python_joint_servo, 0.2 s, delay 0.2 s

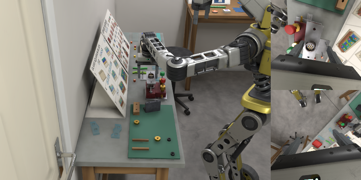R joints 132 7 -91 84 -49 98 -101, 339 36 363, 0 0 -100, 0 100 0, 110. L joints 76 61 -72 96 84 -96 -18, 458 329 107, 0 0 -100, 79 62 -1, 78. Torso joints 417. Camera -366 1484 889, 53 -67 -52, -78 -62 1
right.servo_j([2.307, 0.126, -1.596, 1.467, -0.849, 1.704, -1.759])
right.gripper.move(0.110)
left.servo_j([1.331, 1.061, -1.265, 1.672, 1.470, -1.676, -0.320])
left.gripper.move(0.078)
torso.move(0.417)

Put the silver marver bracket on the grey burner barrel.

left.servo_j([1.281, 1.061, -1.280, 1.668, 1.440, -1.619, -0.324])
left.gripper.move(0.068)
